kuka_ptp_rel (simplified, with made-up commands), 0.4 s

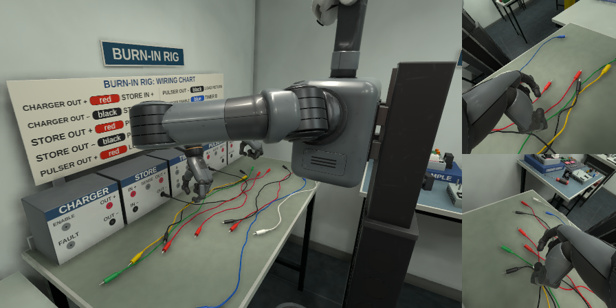R joints 66 68 -75 104 -95 103 35, 439 -247 103, 32 -16 -93, -90 -36 -25, 13, tips 17 26 107, 26 67 109, 6 44 75, -13 40 66. L joints 73 55 -84 95 -85 97 52, 441 165 87, 27 19 -94, 96 -14 24, 12, tips 17 -26 108, 26 -67 109, 6 -44 75, -13 -40 66. Torso joints 669. Base. Camera -53 717 495, 49 -80 -33, -85 -52 0

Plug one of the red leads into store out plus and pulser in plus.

R: PTP_REL {A1 -3.80, A2 3.30, A3 -0.25, A4 -1.89, A5 3.37, A6 -0.55, A7 7.23}
R: GRIP(12.8)
L: PTP_REL {A1 -3.62, A2 1.37, A3 0.44, A4 -1.24, A5 4.76, A6 -1.80, A7 12.64}
L: GRIP(12.5)
SET_torso({t1 1.3})
